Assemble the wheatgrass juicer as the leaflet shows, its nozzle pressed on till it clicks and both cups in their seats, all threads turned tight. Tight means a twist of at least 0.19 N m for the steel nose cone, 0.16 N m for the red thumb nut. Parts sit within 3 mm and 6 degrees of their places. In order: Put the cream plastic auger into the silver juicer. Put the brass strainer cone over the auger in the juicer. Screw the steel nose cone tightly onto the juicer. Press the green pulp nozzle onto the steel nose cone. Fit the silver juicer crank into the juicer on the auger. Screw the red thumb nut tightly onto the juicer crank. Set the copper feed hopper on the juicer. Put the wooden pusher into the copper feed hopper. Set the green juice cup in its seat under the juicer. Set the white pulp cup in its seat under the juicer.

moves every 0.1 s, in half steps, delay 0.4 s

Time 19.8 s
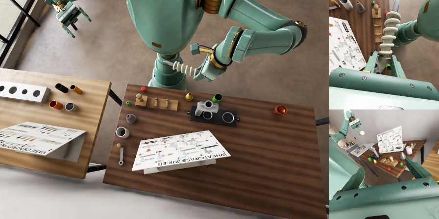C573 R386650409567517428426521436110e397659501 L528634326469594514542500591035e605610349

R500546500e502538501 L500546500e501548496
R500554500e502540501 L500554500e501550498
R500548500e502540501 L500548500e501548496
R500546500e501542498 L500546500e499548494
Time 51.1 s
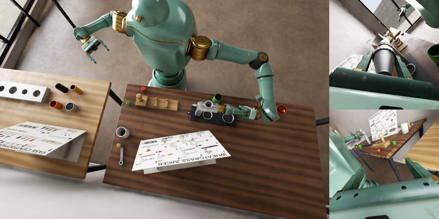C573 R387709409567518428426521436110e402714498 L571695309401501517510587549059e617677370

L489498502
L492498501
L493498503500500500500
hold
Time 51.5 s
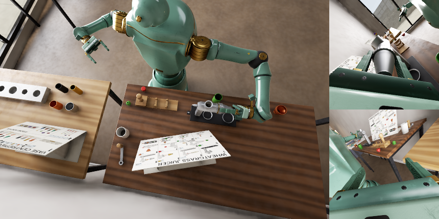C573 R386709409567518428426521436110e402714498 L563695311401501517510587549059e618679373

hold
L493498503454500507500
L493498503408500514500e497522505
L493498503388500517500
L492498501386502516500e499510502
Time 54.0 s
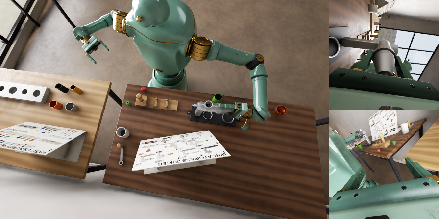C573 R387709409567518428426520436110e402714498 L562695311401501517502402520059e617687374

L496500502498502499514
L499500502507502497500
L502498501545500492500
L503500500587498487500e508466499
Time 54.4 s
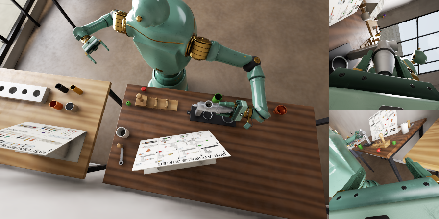C573 R387709409567518428426520436110e402714498 L562695311401501516507412548059e616692375

L501500498609500483500
L500498500612500483500e506464495
L500498500612500483500
L500500500612500483500e503472495
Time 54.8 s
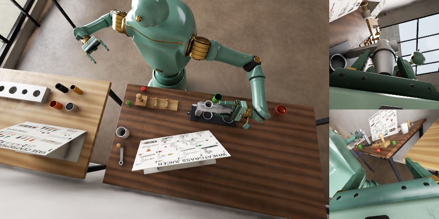C573 R386709409567518428426521436110e402714498 L562695311401502517505407537073e616690374

L500500500612500483500
L500498500612500483500
L500500500612500483500e501478496
L500500500614500484500
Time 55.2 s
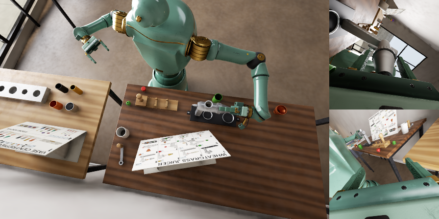C573 R386709409567517428426520436110e402714498 L562695311401501516490414449073e617680373

L500500500614500484500
L500500500612500483500e499480494
L500498500612500483500
L500498500612500483500
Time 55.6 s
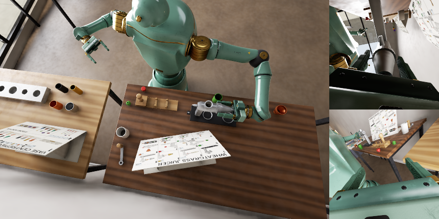C573 R386709409567517428426521436110e402714498 L562695311401502516484470406073e618676372

L500498500614500484500e499486494
L500500500614500484500
L500500500614500484500
L500500500612500483500e498486496
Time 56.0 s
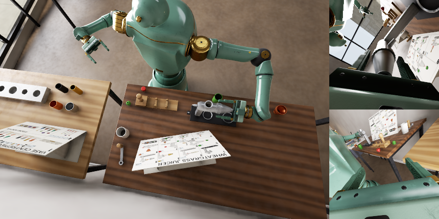C573 R386709409567518428426521436110e402714497 L562695311401502516487551415073e618672371

L500498500612500483500
L499498502612500483500
L499500502614500484500e498488496
L500500500612498483500
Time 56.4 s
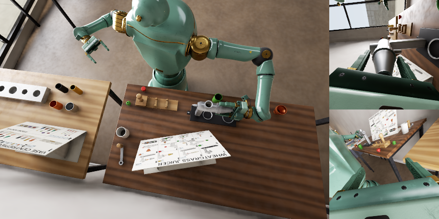C573 R386709409567518428426521436110e402714498 L562695311401502517500600491073e617668369

L500498500612498483500
L502498501614500484500e498490496
L500500500614500484500
L500500500612500483500
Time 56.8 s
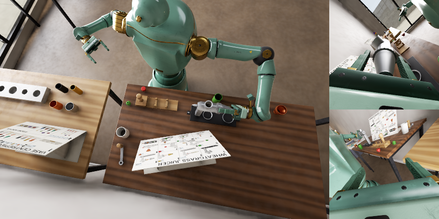C573 R386709409567518428426521436110e402714498 L562695311401502517513574566073e617665368

L500500500612498483500
L500498500613498481500e498490499
L500498500615498482500
L500498500606498484500
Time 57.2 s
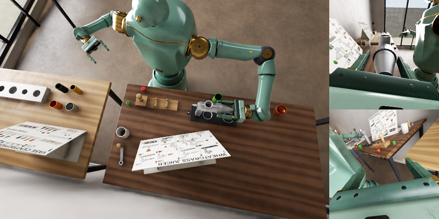C573 R387709409567518428426521436110e402714498 L562695311402501517517500598073e616663367

L500500500567500491500
L500500500525500496500
hold
L502498501500500500460
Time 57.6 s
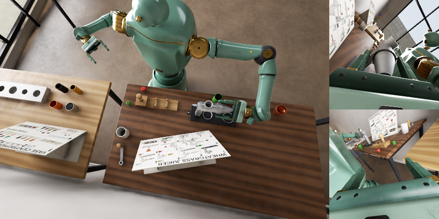C573 R386709409567518428426520436110e402714498 L562695311401502517511434574073e616661366

L500498503499500502460
L500500500499500502460
L500502500500500500490
L500502500500500500490
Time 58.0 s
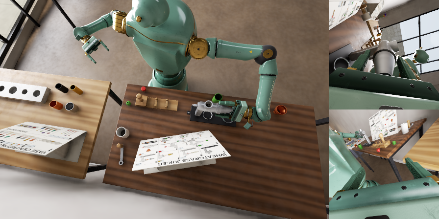C573 R386709409567518428426521436110e402714498 L562695310401502517507414550073e615660366

L500502500500500500490
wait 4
L500500500455500505500
L500500500410500513500e504512508
L500502500391502517500
L500502500391502517500
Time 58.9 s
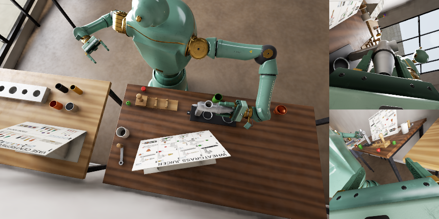C573 R386709409567517428426521436110e402714498 L562695311401501517507414551059e615660366

L500502500391502517500
L501502498392500515500e504516505
L501504498389502516500
L500504497389502516500
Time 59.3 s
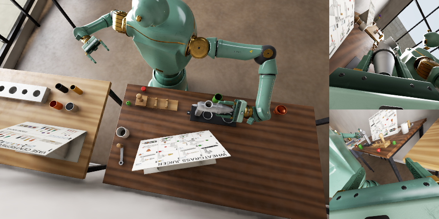C573 R386709409567517428426520436110e402714498 L562695311401501517514450586059e616661367

L500502497392502515500
L501502496390500514500e503520502
L501502496389500516500
L501502496389500516500
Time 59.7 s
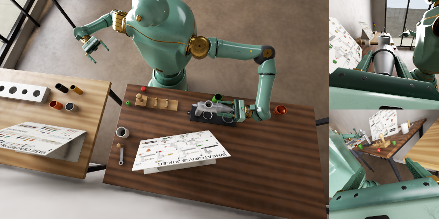C573 R386709409567517428426520436110e402714498 L562695311401501517516528594059e616664368

L501500496390500514500
L499500494390500514500
L499500494390500514500e502518501
L499498494389500516500
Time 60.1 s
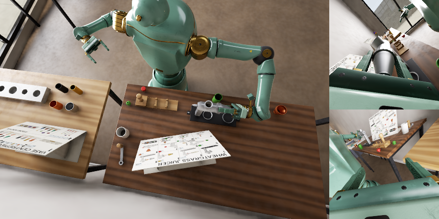C573 R387709409567517428426520436110e402713498 L562695311401501517507593536059e617667370

L501498496391498517500
L501498496391498517500e501518508
L501496496391498517500
L501496496391498517500
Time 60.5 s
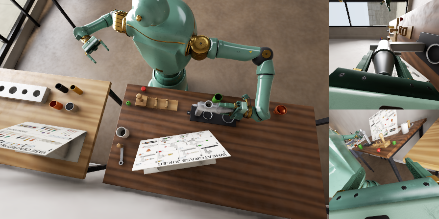C573 R387709409567517428426520436110e402713498 L562695311402501518494591459059e617670370

L500496497388498517500e501520508
L500496497390498518500
L501496498390500518500
L501496498393500518500e501522506
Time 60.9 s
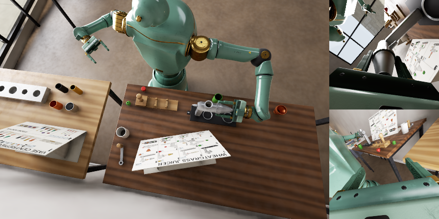C573 R386709409567518428426520436110e402714498 L562695311402502518484533407059e618673371

L500496500391500517500
L502496501390500518500
L502496501390500518500e495532507
L502498501391500517500
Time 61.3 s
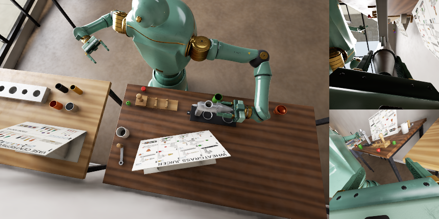C573 R386709409567518428426521436110e402714497 L562695311401502517484455412059e618678372

L502498504393500518500
L502498504399500515500e495534504
L502500504434502510500
hold
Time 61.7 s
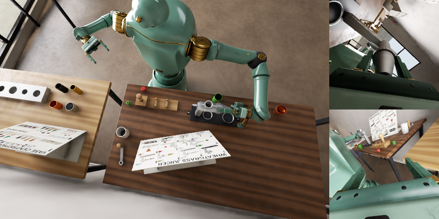C573 R386709409567517428426521436110e402714498 L561695310401502517492408463059e617682373

hold
L502500504500500500500
hold
hold
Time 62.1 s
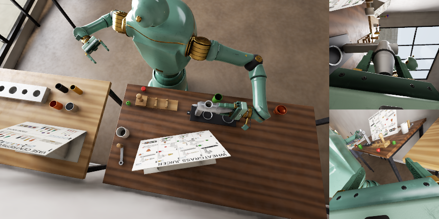C573 R386709409567518428426521436110e402714498 L561695310401501516503404528059e616688374

L502498501500500500500
hold
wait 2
L500500500500500500500
hold
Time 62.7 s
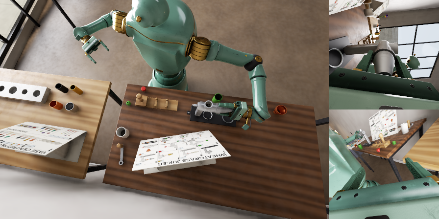C573 R386709409567518428426521436110e402714498 L561695310401501516504405530059e616689374

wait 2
L502500501500500500514
hold
L500500503503500500500
L500500503531502495500
L502500501571502489500
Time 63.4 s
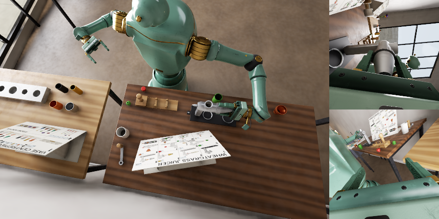C573 R386709409567518428426521436110e402714498 L561695310401501516504405531059e616688374

L500500500601500485500e505470496
L498498499609500483500
L500498500609500483500
L500500500607500482500
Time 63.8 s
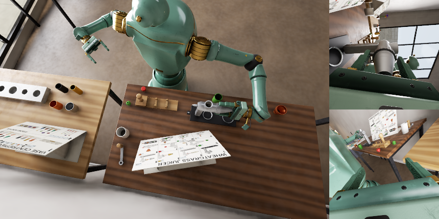C573 R386709409567518428426521436110e402714498 L562695311401502517502403523073e617687374

L500500500609500483500e501478496
L500498500609500483500
L500498500609500483500
L499500502609500483500e500482493
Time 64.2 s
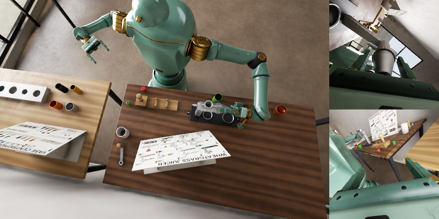C573 R386709409567518428426521436110e402714497 L562695310401501517489419442073e618679373

L500500500609500483500
L500498500609500483500
L500500500609500483500e499486494
L500500500609500483500
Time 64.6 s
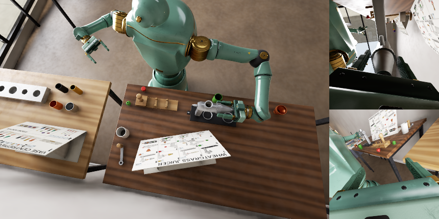C573 R386709409567517428426521436110e402714498 L562695310401502517483487402073e618675372

L500500500607500482500
L500500500609500483500
L500498500609498483500e499490494
L500498500608498485500
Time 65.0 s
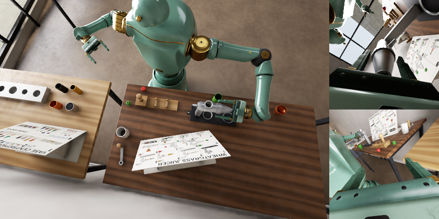C573 R386709409567517428426521436110e402714498 L561695310401502517488563423073e617671370

L499498502608500485500
L499500502609500483500
L500500500609500483500e498492496
L500498500609498483500
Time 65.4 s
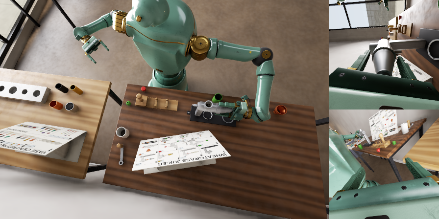C573 R386709409567518428426521436110e402714498 L562695310401502517501600491073e617668369

L500498500609500483500
L500498500609500483500
L500500500608498485500e498490496
L502500501609498483500
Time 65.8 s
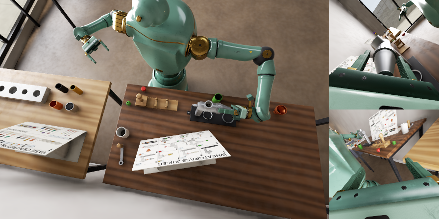C573 R386709409567518428426521436110e402714498 L561695311401502517511581557073e617666368

L502500501609500483500
L500500500609500483500e498490496
L499500502609498483500
L500498500609498483500
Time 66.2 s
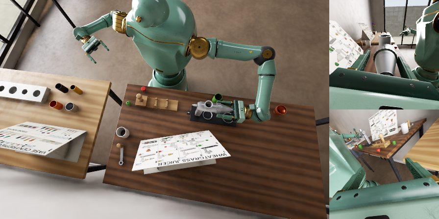C573 R386709409567518428426521436110e402714497 L561695310401501517517505598073e616663367

L500498500581500488500
L500500500536500494500
L500500500508500499500
L500498500500500500460
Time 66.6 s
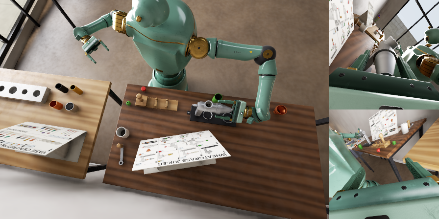C573 R386709409567517428426521436110e402714498 L562695310401501517512439578073e616661366

L500498500500500500460
L500500500500500500460
L500502500500500500490
L500502500500500500490
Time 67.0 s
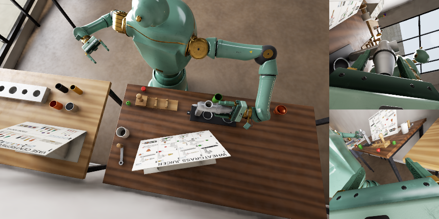C573 R386709409567518428426521436110e402714498 L562695310401502517507414551073e615659365

L500502500498500499490
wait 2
L500502500454500507500e503510507
L500502500408500514500
L500502500388500517500
L500504500386500516500
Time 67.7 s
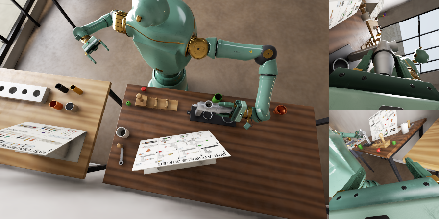C573 R386709409567517428426521436110e402714498 L562695311401501517508414551058e615659365

L501504498385500518500e504516505
L501504498386500516500
L501502496384500517500
L501502496384500517500
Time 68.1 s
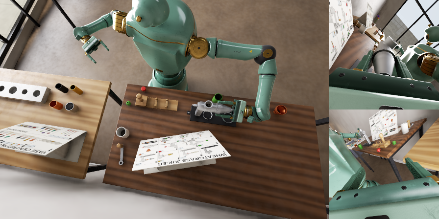C573 R386709409567517428426520436110e402714497 L561694311401501517515461591058e616661367

L501502496386500516500e504520505
L502502494386500516500
L502502494385500518500
L502500494385500518500
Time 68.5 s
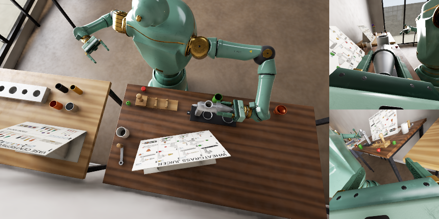C573 R386709409567517428426520436110e402714498 L561695311402501517515551584058e616664368

L500500493384500517500
L500500493384500517500e501518508
L500498493385498518500
L502498494386498516500
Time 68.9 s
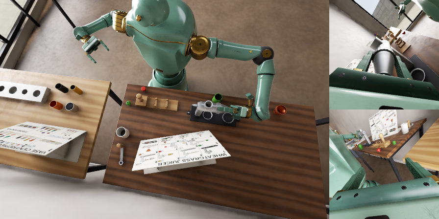C573 R386709409567517428426520436110e402714498 L561695311402501517506595530058e617667369

L502498494385498518500
L502496494385498518500e502520504
L502496494385498518500
L502496494384498519500
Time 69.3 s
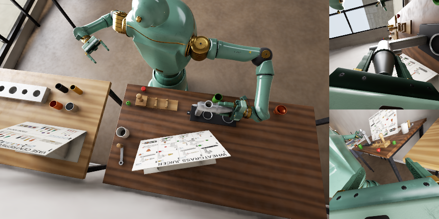C573 R387709409567518428426520436110e402714497 L561695311402502518492586450058e617670370

L501496496384500519500e500522503
L502496497384500519500
L502496497387500519500
L502496497387500519500e500522503
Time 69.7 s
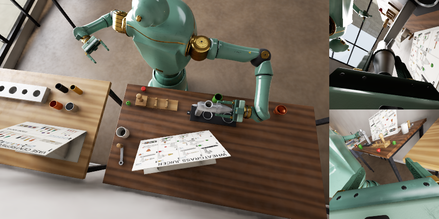C573 R386709409567517428426520436110e402714498 L561695311402502517483511402058e618674371

L503496500384500519500
Re501502498 L503496500384500519500e497532505
L503498500385502518500
L503498500393502518500
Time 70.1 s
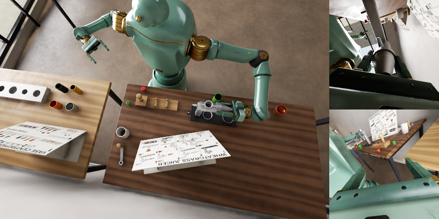C573 R386709409567518428426521436110e402714498 L561695311401502517485442420058e618677372

L503498500432500511500e496524502
L503500500472500505500
hold
hold
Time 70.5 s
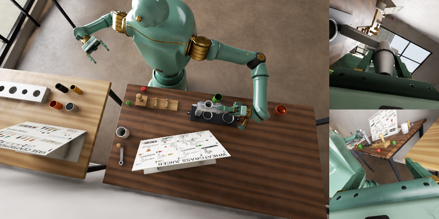C573 R386709409567517428426520436110e402714497 L561695310401502517498400497058e617684373

L504500501500500500515
hold
hold
hold
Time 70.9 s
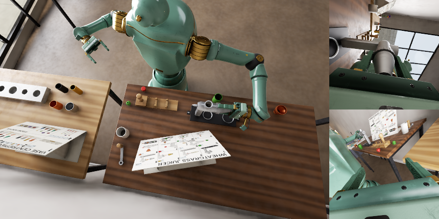C573 R386709409567517428426521436110e402714497 L561695310401502517500400509058e617686373

L497498500506500499500
L499498502545500492500
L500500500587500487500
L500500500609500483500e505468493
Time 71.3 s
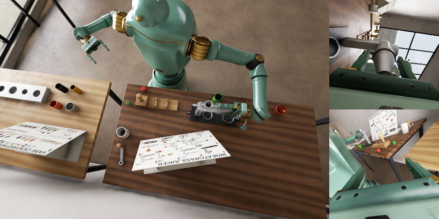C573 R386709409567518428426521436110e402714497 L561695310401502517500400509073e617686374

L500500500612500483500
L500498500612500483500e501478496
L500498500614500484500
L500498500613500481500
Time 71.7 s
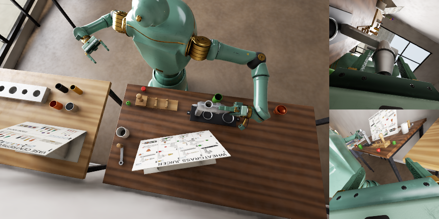C573 R386709409567518428426520436110e402714497 L561695310401502517493405468073e617682373

L500500500613500481500e500482493
L500500500612500483500
L500500500612500483500
L499500502614500484500
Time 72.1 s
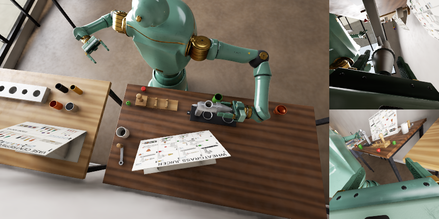C573 R387709409567518428426520436110e402714497 L561695310401502517483471406073e618675372

L500498500612498483500e500488497
L500498500612500483500
L500498500612500483500
L500500500614500484500
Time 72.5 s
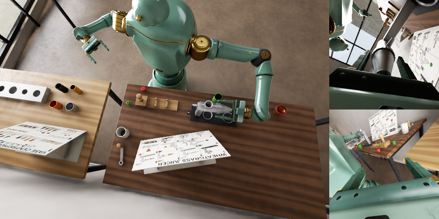C573 R386709409567518428426521436110e402714497 L561695310401502517486551415073e617671370

L499500502614500484500e498488496
L499500502612500483500
L500498500612500483500
L500498500612498483500e500492497
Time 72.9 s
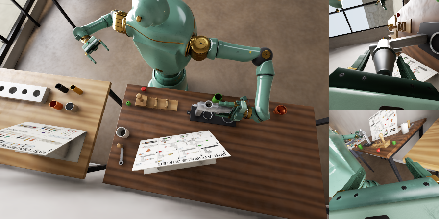C573 R386709409567518428426521436110e402714497 L561695310401502517498598480073e617668369

L500500500613498481500
L500500500612500483500
L500500500614500484500
L500498500614498484500
